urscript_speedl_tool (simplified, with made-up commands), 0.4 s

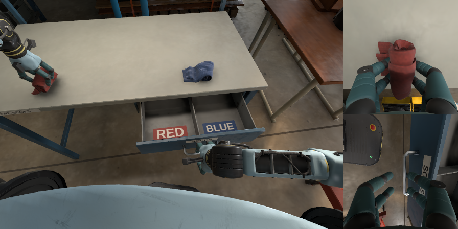R 119 567 143, -4 96 28, -11 -29 95, 28, tips 19 -23 131, 19 22 130, -19 22 130, -19 -23 131. L -531 476 440, -7 100 3, 100 7 2, 24, tips 18 19 131, 19 -21 131, -19 -21 131, -19 20 131. Base. Head 7 60. Camera 1345, 0 87 50, 100 0 0

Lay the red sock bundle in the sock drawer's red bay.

right: speedl(in_tool([0.000, 0.000, -0.002, 0.00, 0.00, 0.00]), a=5)
right: rq_move(188)
right: set_thumb([0.000, 0.000, 0.000])
right: set_index([0.000, 0.000, 0.000])
right: set_middle([0.000, 0.003, 0.002])
right: set_ring([0.000, 0.000, 0.000])
left: speedl(in_tool([0.003, -0.006, -0.136, -0.35, 0.02, -0.01]), a=5)
left: rq_move(205)
left: set_thumb([0.000, 0.000, 0.000])
left: set_index([0.000, 0.000, 0.000])
left: set_middle([0.000, 0.000, 0.000])
left: set_ring([0.000, 0.000, 0.000])
set_base([0.000, 0.000, 0.000])
set_head([0.00, 0.00])
